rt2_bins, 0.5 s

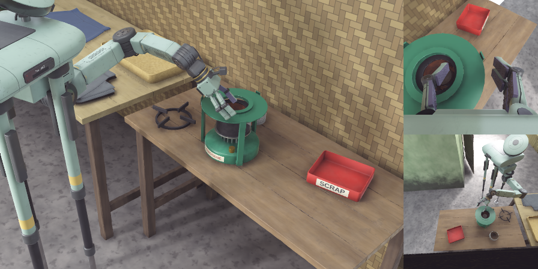R 480 -571 991, 19 -67 -72, -96 -27 0, 90. Base. Camera -887 -1108 1901, 74 35 -58, 44 -90 2

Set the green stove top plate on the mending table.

0 129 128 101 128 128 128 123 128 128 128
